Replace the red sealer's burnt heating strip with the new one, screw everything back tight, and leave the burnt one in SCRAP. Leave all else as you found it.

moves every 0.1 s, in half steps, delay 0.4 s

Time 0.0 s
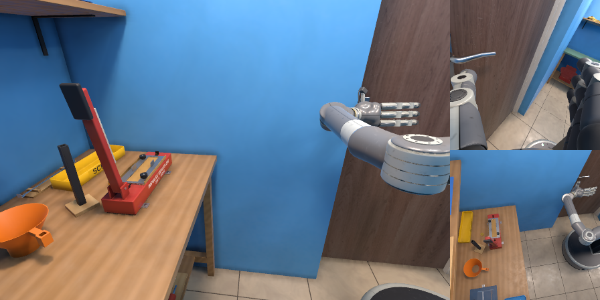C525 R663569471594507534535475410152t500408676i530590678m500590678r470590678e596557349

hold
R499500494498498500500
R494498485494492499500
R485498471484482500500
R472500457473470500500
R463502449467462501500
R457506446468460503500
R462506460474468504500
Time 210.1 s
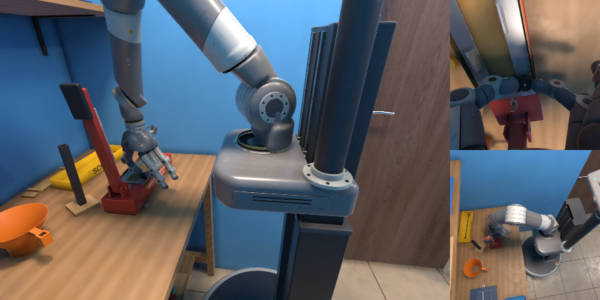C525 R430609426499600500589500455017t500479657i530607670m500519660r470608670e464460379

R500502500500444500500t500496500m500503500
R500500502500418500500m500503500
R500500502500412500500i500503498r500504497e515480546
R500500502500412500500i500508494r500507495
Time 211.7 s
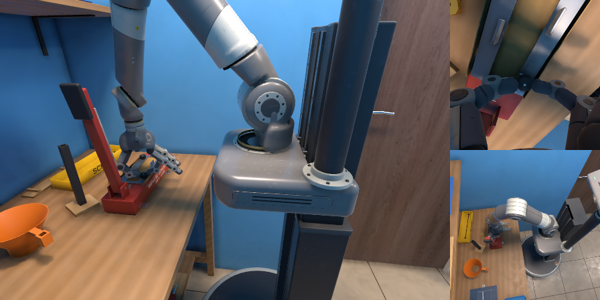C525 R430609426500600500595500530019t500478657i530623658m500520659r470622659e467457386

R497502496500588500500t500501499i500504497m500499499r500504497
R497502496500570500500t500499500m500501500
Rt500497500m500503500
R500502500500486500500t500496500m500504500
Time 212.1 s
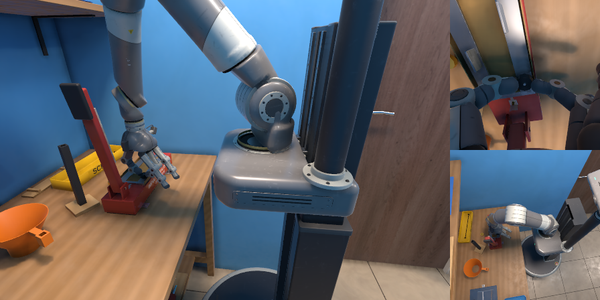C525 R430609426500600500590500456018t500478657i530612666m500519659r470612667e464460379

R500502502500444500500
R500500502500420500500
R500498502500412500500i500503498r500502498
R500500502500412500500i500506496m500501501r500506496
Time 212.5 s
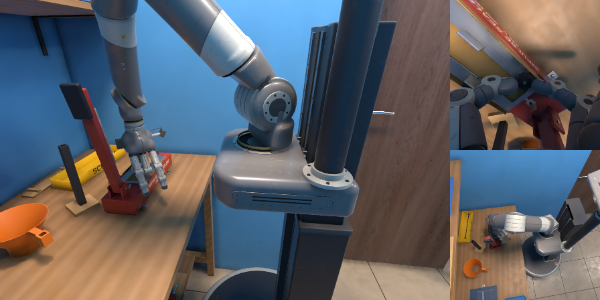C525 R429609425500600500559500419020t500477657i530615664m500520659r470615665e462463372

R500500502500412500500i500506496r500506495
R500500502500412500500t500506501i500506495m500496501r500507494e517486544
R500498502500412500500t500505501r500505496
R500498502500430500500m500495500
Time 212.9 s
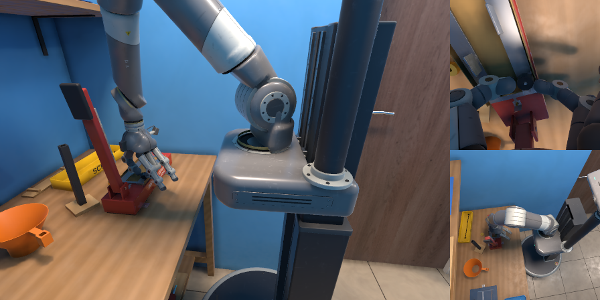C525 R429609425500600500592500461026t500474657i530616663m500523659r470616664e464460379

R500500500500466500500t500501499i500501499m500496498r500501500
Rt500507495i500495504m500487493r500496503
Rt500513492i500493506m500479487r500492507
Rt500513492i500492506r500490508
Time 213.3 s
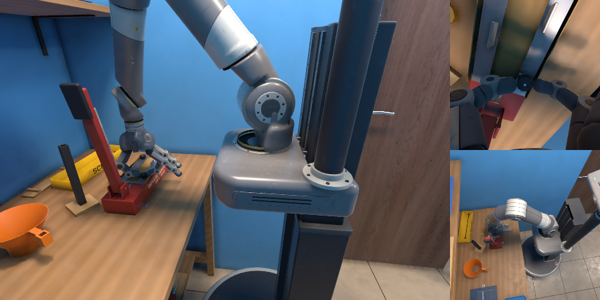C525 R430609426500600500598500520023t500476658i530623659m500522660r470622659e467457388

R500500498500514500500t500513494i500492506m500479489r500492506
R500500498500544500500i500492506m500480490r500494504
R502500498500566500500t500511495i500492505m500481491r500497502
R500500498500572500500t500510495i500492505m500483491
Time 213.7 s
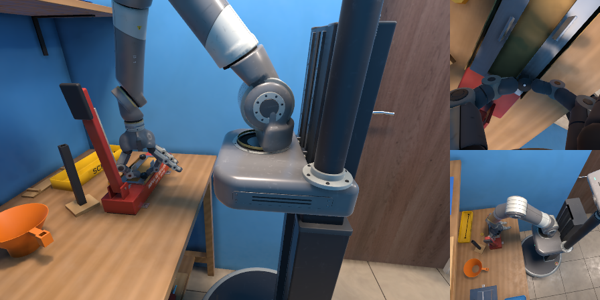C525 R429609426500600500590500543018t500478657i530621660m500519659r470619662e468457389

R500502498500572500500t500509495i500492505m500485492r500502499
R499502496500574500500t500508496i500492505m500486493
R499502496500574500500t500507497i500492505m500487494
R499502496500572500500i500491504m500488494e491512473
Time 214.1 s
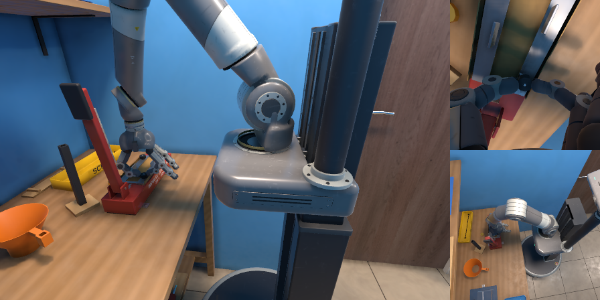C525 R430609426500600500598500522018t500478657i530613666m500520660r470607671e467458386

R497502496500572500500t500504498i500497501m500493497
R497502496500572500500t500501500i500504498m500499500r500499500
R497502496500556500500t500499500i500507497m500501500
Rt500497500m500502500
